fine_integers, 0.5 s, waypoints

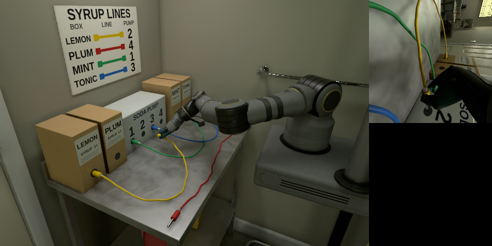R 580 27 61, 68 -6 -73, 8 100 0, 3, tips 13 30 104, 13 52 105, 5 38 53. Base. Camera 105 769 539, 41 -81 -43, -89 -45 0
58046,2676,6091,932,23849,-414,278,1297,2958,10397,1291,5205,10486,521,3787,5269,0,0,0

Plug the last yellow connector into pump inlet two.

63624,3289,5483,-376,23972,175,0,1490,4705,9705,1586,3509,9826,519,3790,5263,14,-5,-2
